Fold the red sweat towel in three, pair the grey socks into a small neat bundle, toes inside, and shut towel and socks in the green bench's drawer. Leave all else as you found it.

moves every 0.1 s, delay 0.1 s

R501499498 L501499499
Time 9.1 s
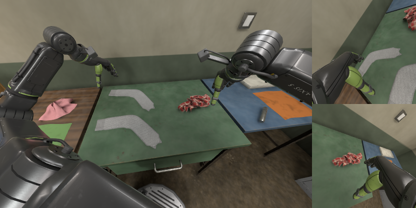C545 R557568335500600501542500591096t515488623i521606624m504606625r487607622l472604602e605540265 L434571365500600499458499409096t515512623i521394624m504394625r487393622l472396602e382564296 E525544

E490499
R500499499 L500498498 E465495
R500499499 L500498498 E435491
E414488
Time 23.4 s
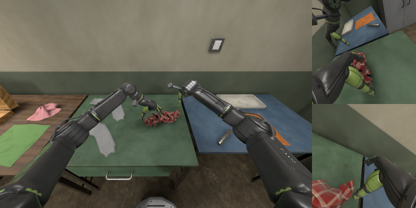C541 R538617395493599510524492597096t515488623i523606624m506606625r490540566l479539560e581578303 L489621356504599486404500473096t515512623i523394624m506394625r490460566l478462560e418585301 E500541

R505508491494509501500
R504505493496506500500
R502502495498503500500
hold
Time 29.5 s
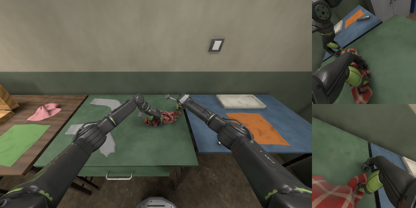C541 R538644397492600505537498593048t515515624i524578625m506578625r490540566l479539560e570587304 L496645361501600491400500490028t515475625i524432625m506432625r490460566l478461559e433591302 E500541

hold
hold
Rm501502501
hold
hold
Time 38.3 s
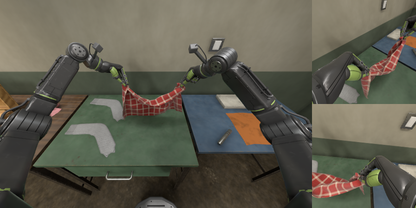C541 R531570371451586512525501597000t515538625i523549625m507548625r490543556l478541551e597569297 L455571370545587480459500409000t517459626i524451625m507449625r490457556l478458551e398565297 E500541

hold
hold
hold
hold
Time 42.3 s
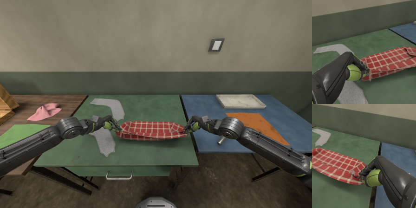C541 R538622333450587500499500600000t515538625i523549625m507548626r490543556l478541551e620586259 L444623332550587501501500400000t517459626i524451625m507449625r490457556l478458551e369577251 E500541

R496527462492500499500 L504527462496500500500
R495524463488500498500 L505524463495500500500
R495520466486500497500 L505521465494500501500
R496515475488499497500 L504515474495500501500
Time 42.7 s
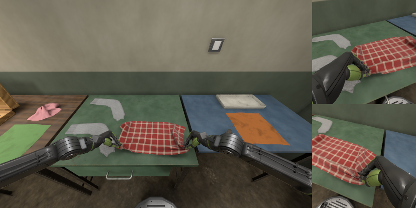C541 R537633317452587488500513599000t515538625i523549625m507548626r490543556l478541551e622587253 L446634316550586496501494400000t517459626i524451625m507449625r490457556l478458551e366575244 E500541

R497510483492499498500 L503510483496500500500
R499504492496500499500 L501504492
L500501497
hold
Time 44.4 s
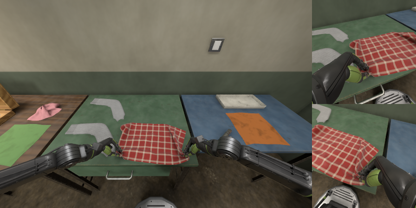C541 R536637311454587479500523597000t515538625i523549625m507548626r490543556l478541551e621588253 L446638310550586492501490401017t515468625i525436628m507436625r490459560l478459554e366575242 E500541

Lt500511499i499490498m500490500r500501505
Lr500500502l500500502
hold
Ll500500502
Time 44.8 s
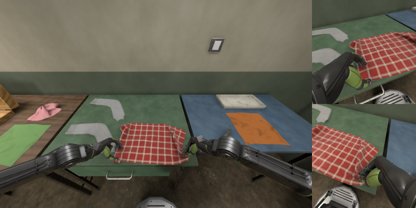C541 R536637311454587479500523597000t515538625i523549625m507548626r490543556l478541551e621588253 L446638310550586492502490401048t515485624i524422625m506422625r490460566l478460558e366575242 E500541

hold
hold
Ll501501501
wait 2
L500495500
L500487501
R500499499500500501500 L503478504501501501500
R501499499500500502500 L509470507501504501500
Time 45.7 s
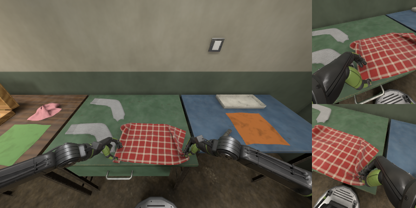C541 R536637311454587479500523597000t515538625i523549625m507548626r490543556l478541551e621588253 L446636310550586492502490401048t515485624i524422625m506422625r490459566l479461560e366573242 E500541

R501500499500500504500 L519470511502508502500
R501500500500500506500 L529476513503512503500
R502500500500500508500 L537484514504515504500e519529537
R502500500500500510500 L541489514505517505500
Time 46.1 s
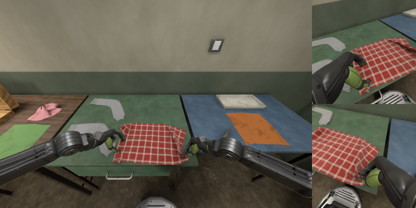C541 R536637311450584479499523597000t515538625i523549625m507548626r490543556l478541551e623587251 L453625315546588489491493401048t515485624i524422625m506422625r490459566l479461560e368578249 E500541

R502500500500500511500 L543490514506517506500
R501500499500500510500 L543490513506517506500
R501500499500500509500 L543491514505518505500
R501500499500500509500 L544493514505518505500
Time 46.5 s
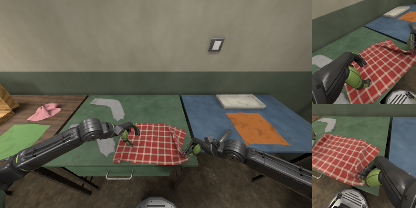C541 R536637311438576479495523597000t515538625i523549625m507548626r490543556l478541551e625583247 L471621321535593486467498406048t515485624i524422625m506422625r490459566l479461560e380589267 E500541

R501500499500501507500 L545496515505516505500
R500499499500501505500 L548500516505515504500
R500499499 L549504518505515504500
L550507519505515504500e547499533
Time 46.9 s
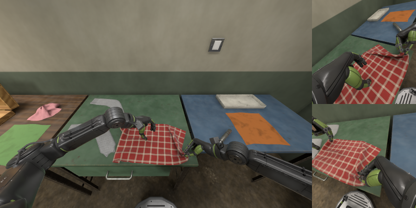C541 R536637311430569479493523597000t515538625i523549625m507548626r490543556l478541551e625581246 L490620328525596484444501417048t515485624i524422625m506422625r490459566l479461560e397593285 E500541

L551508520505514504500e548496530
L551509520505514504500
L551509520505514504500
L551508520505514504500
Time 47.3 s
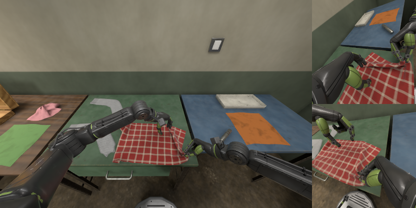C541 R536637311430568479493523597000t515538625i523549625m507548626r490543556l478541551e625581245 L512623337515598486427501432048t515485624i524422625m506422625r490459566l479461560e418592298 E500541

L550508520505514503500
L547508519505513503500
L538506516504511502500e547485506
L526504511503507502500e533482505
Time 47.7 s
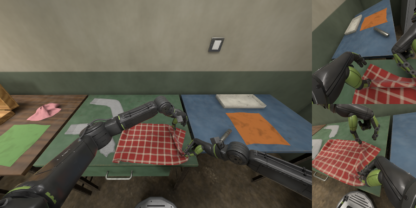C541 R536637311430568479493523597000t515538625i523549625m507548626r490543556l478541551e625581245 L533627345506599490414500449048t515485624i524422625m506422625r490459566l479461560e442588304 E500541

L514502507503504500500e519488503
Le507495502
hold
L498498499500499500500
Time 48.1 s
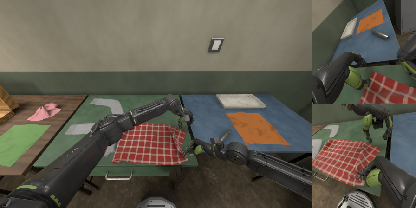C541 R535637311430568479493523597000t515538625i523549625m507548626r490543556l478541551e625581245 L541629349504600492410500456048t515485624i524422625m506422625r490459566l479461560e450583306 E500541

hold
hold
hold
hold
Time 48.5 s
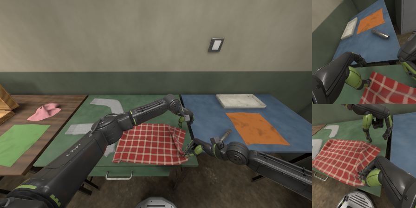C541 R535637311430568479493523597000t515538625i523549625m507548626r490543556l478541551e625581245 L541629349504600492411500455048t515485624i524422625m506422625r490459566l479461560e450582306 E500541

R498499499 L498499499
hold
R498499498
hold
hold
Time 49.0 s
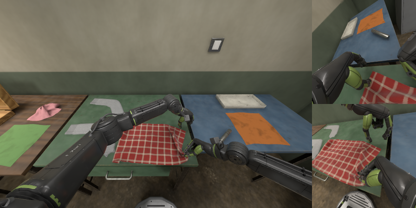C541 R535637311430568479493523597000t515538625i523549625m507548626r490543556l478541551e625581245 L541629349504600492411500455048t515485624i524422625m506422625r490459566l479461560e450582306 E500541

hold
L499507497e500501499
L499517495e500501500
L500526494e500501499
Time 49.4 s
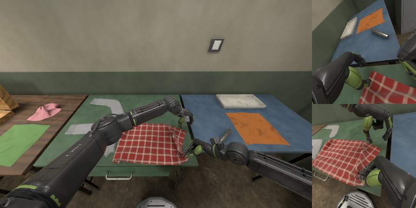C541 R535637310430568479493523597000t515538625i523549625m507548626r490543556l478541551e625581245 L541632348504600492411500455048t515485624i524422625m506422625r490459566l479461560e450583306 E500541

L500529494e502504498
L499524496e503507497
L499515498e503507496
R499498499 L499506499e503503498
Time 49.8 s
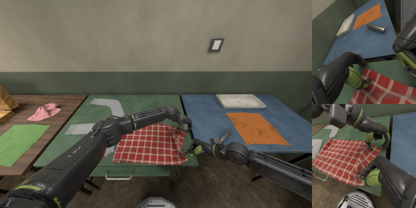C541 R535637310430568479493523597000t515538625i523549625m507548626r490543556l478541551e625581245 L541643347504600492411500455048t515485624i524422625m506422625r490459566l479461560e450584305 E500541

hold
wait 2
L499499499
L499501499
L499503499
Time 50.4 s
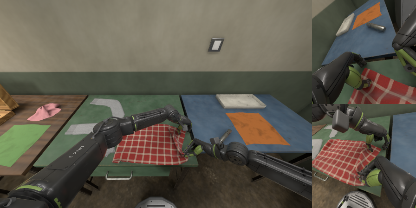C541 R535637310430568479493523597000t515538625i523549625m507548626r490543556l478541551e625581245 L541644347504600492411500455048t515485624i524422625m506422625r490459566l479461560e451585305 E500541

L499504499
L499504499
hold
Lm500498501
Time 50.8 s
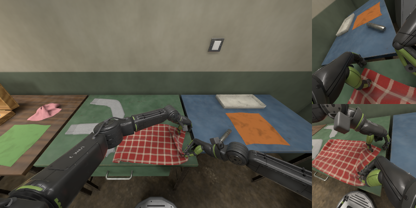C541 R535637311430568479493523597000t515538625i523549625m507548626r490543556l478541551e625582246 L542645347504600493411500455048t515485624i524422625m506423624r490459566l479461560e451586305 E500541

hold
hold
Lm500497502
Lt500498501
Lm500496502
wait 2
Lm500495501
Lt500494499i500505500m500504500
hold
Li500505500m500505500
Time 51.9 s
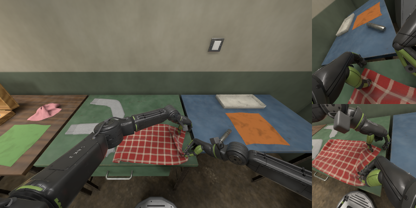C541 R535637311430568479493523597000t515538625i523549625m507548626r490543556l478541551e625582246 L542644347504600493411500455047t515485625i524423625m506423625r490459566l479461560e452585305 E500541

L497505498t500496500i500505500
Lt500496500i500505500m500504500
Li500505500m500499500
Lt500496500i500505500
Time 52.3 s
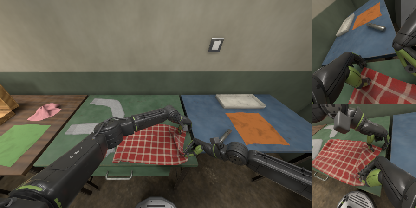C541 R535637311430568479493523597000t515538625i523549625m507548626r490543556l478541551e625582246 L542645347504600493411500455036t515480624i524430625m506427625r490459566l479461560e451586305 E500541

Li500505500
Lt501496500i500505500
Lt501496500i500505500m500499501
Lt500495500i500505500
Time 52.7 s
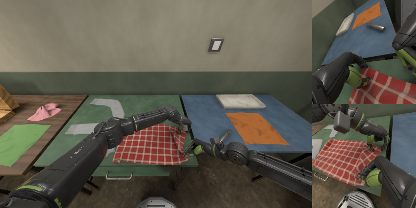C541 R535637311430568479493523597000t515538625i523549625m507548626r490543556l478541551e625582246 L542645347504600492411500455032t515478624i524436625m506426624r490459566l479461560e452585305 E500541

Li500505500
Lt501500500i500505500
Lt500501500i500505500
Li500506500
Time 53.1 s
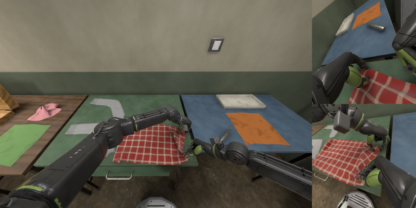C541 R535637311430568479493523597000t515538625i523549625m507548626r490543556l478541551e625582246 L542645347504600493411500455027t515477624i524442626m506427625r490459566l479461560e452585305 E500541

Li499506500
Li499506499
Lt500499500i500505499m500499501
Lt501488498i499505498m500504499r500500499l500500499
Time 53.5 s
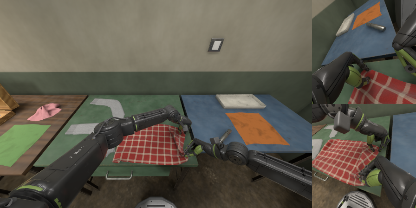C541 R535637311430568479493523597000t515538625i523549625m507548626r490543556l478541551e625582246 L542645347504600493411500455024t515477624i524449626m506427625r490459566l479461560e452585305 E500541

Lt502478494i497508496m500509498r500500497l500500497
Lt503471490i496511494m500514496
Lt503478492i497510495r500500497l501500497
Li497512495m500507498r500500497
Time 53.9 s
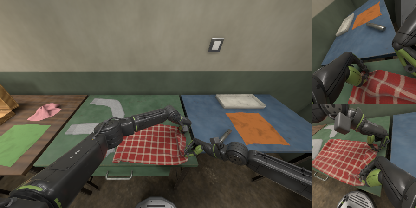C541 R535637311430568479493523597000t515538625i523549625m507548626r490543556l478541551e625582246 L542645347504600493411500455007t515467622i522454624m506436623r490460563l479461557e451586305 E500541

Lt503479492i497513494l501499498
Lt504478492i497514494m500503500r500500497l500500498
Lm499504500l500500498
Lt504478492r500499497l500500498
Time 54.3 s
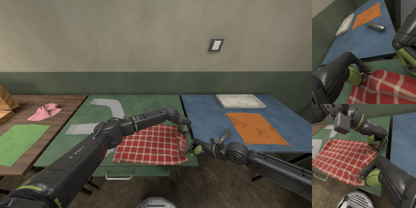C541 R535637311430568479493523597000t515538625i523549625m507548626r490543556l478541551e625582246 L542645347504600492411500455001t513463622i522453625m506442621r490460560l479461554e451586305 E500541

Lm500505499l500499498
Lt505477491r500499498
Lm500505498r500499498l500499499
L499499499500500500500t504479492i497513494l500499499
L499497499t504482493i497512494m500503499r499499499
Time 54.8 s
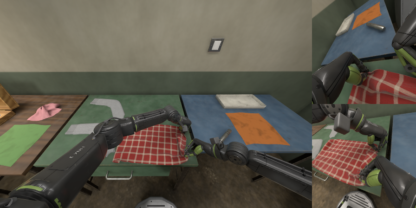C541 R535637311430568479493523597000t515538625i523549625m507548626r490543556l478541551e625582246 L542645347504600492411500455000t513462622i522452625m506443622r490459557l479460552e451586305 E500541

L498494500t503484494i497511495m500502499r499498499l500499499
L498486499t503486495i496509496m500502500
L498478499500500500500t503487496m500501500r500499500e497485506
L498474499t504490497e496479508
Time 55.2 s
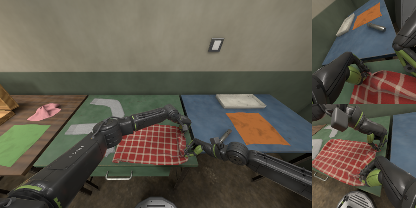C541 R535637310430568479493523597000t515538625i523549625m507548626r490543556l478541551e625581245 L541642346504600492411500455000t513460622i524452625m506443622r490457556l478458551e450585305 E500541

L498474499t503492497i496508497e496481507
L499481499e499488504
L500487499t503493498
hold
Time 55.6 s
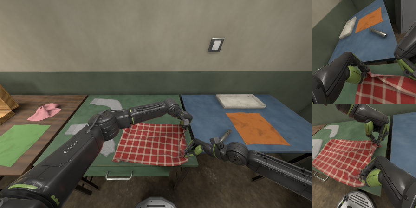C541 R535637310430568479493523597000t515538625i523549625m507548626r490543556l478541551e625581245 L541633347504600492411500455000t512458622i524453625m506444622r490457556l478458550e448577308 E500541

L499497499
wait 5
Lt504493498
R499496499 L497496498500499500500
R498490500500499499500 L493491498499498499500
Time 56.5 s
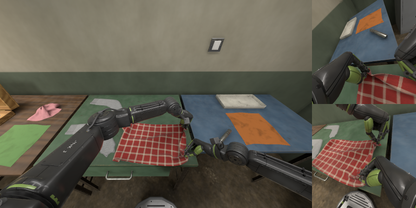C541 R535637310430568479493523597000t515538625i523549625m507548626r490543556l478541551e625581245 L541632347504600492411500455000t512458622i524453625m506444623r490457556l478458550e448577308 E500541

R497480500500498498500 L487482497498496498500
R496469500499498497500 L480472496498493498500
R495460501498498497500 L475465495497491497500
R494456501498498497500 L472462495496489497500
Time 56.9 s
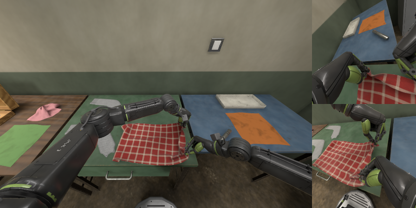C541 R535630311432570477492524597000t515538625i523549625m507548626r490543556l478541551e625579247 L536625346506599490413501450000t512458622i524453625m506444623r490457556l478458550e441574309 E500541

R494455501498498496500 L471460495496489497500
R495454501498498496500 L471459495496490497500e469482499
R495454501498497496500 L471460495496490496500e471482498
R495455501498497496500 L471460495496489496500e471482496
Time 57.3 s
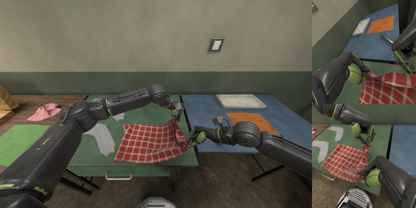C541 R533611312436573474491527596000t515538625i523549625m507548626r490543556l478541551e626576252 L525608344513598487423502437000t512458622i524453625m506444623r490457556l478458550e427567309 E500541

R495455501499498496500 L471459494496489497500
R495454501499498496500 L471460494496490497500
R495455501499497496500 L472461493496490497500
R494456502499497497500 L472460491496490497500
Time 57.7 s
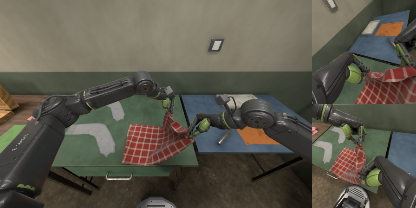C541 R532592312442576470490529595000t515538625i523549625m507548626r490543556l478541551e623574262 L513591342520597484434502425000t512459622i524453624m506444623r490457556l478458550e415560307 E500541

R494458501501498497500 L473460488496490497500
R494459501503498498500 L474461485496490497500
R493460501504498498500 L476461482496490497500e480479489
R493460501505498498500 L476461480496490497500
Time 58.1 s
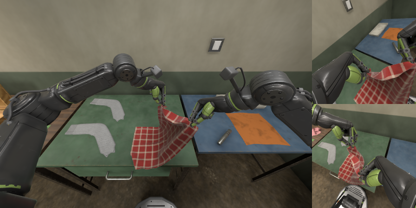C541 R530574313446579470488528595000t515538625i523549625m507548626r490543556l478541551e618570274 L502575337527595482446500416000t512459622i524454624m506444623r490457556l478458550e405553302 E500541

R493461500506498498500 L476461480497491497500
R493461500505498499500 L476461480497491497500
R493461501505498499500 L476461480496490497500
R493460501506498498500 L476461480496490497500
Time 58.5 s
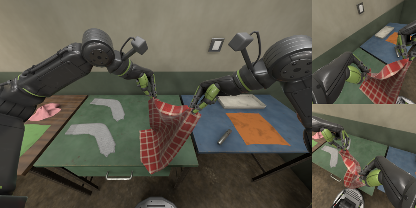C541 R528557314449582474486522597000t515538625i523549625m507548626r490543556l478541551e612562284 L492558329534592483459498409000t512459622i524454624m506444623r490457556l478458550e397545297 E500541

R493460501506498498500 L476461480496491497500
R493461500505498498500e487473513 L476461480496491497500
R494462500505498499500e492467505 L477462480497491497500e488481484
R495463500505498499500e492468503 L478464481497491497500
